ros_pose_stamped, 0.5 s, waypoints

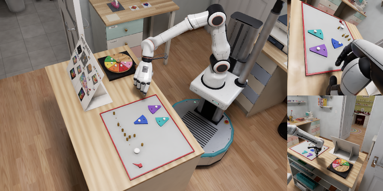R 488 -265 66, 2 0 -100, 87 49 2, 20, tips 24 38 155, 25 96 156, 9 62 105, -14 57 93, -30 56 84. Base. Camera 1360 394 1267, -52 -40 -75, -65 75 5
pose: {position: {x: 0.4876, y: -0.2651, z: 0.0660}, orientation: {x: 0.503, y: 0.864, z: 0.008, w: 0.009}}
gripper: {position: 0.0197}
thumb: {thumb_x: 0.0241, thumb_y: 0.0378, thumb_z: 0.1545}
index: {index_x: 0.0245, index_y: 0.0956, index_z: 0.1561}
middle: {middle_x: 0.0086, middle_y: 0.0620, middle_z: 0.1051}
ring: {ring_x: -0.0144, ring_y: 0.0568, ring_z: 0.0933}
little: {little_x: -0.0303, little_y: 0.0558, little_z: 0.0843}
base: {forward: 0.0000, left: 0.0000, turn_left: 0.000}

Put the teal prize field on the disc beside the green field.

pose: {position: {x: 0.5538, y: -0.0811, z: 0.0608}, orientation: {x: 0.499, y: 0.866, z: 0.014, w: 0.013}}
gripper: {position: 0.0199}
thumb: {thumb_x: 0.0243, thumb_y: 0.0378, thumb_z: 0.1540}
index: {index_x: 0.0245, index_y: 0.0956, index_z: 0.1560}
middle: {middle_x: 0.0092, middle_y: 0.0621, middle_z: 0.1053}
ring: {ring_x: -0.0145, ring_y: 0.0569, ring_z: 0.0929}
little: {little_x: -0.0299, little_y: 0.0557, little_z: 0.0844}
